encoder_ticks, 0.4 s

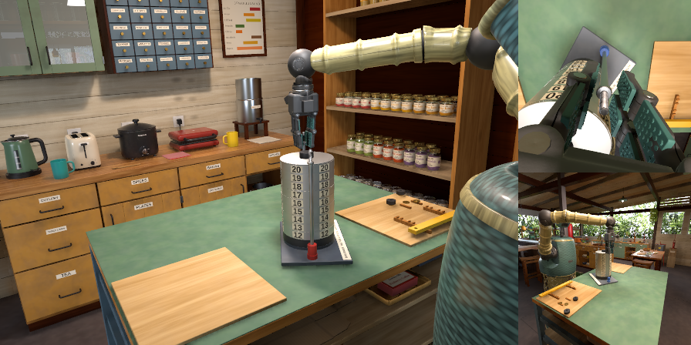R joints 134 18 55 78 -45 -84 55, 806 -31 290, 1 0 -100, -17 -99 0, 24. Torso joints 537. Camera -212 561 529, 88 -38 -27, -41 -91 -6
3577,2249,2673,2938,1530,1091,2669,24,537

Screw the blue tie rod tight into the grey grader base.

3520,2280,2772,2938,1455,1042,2174,24,538
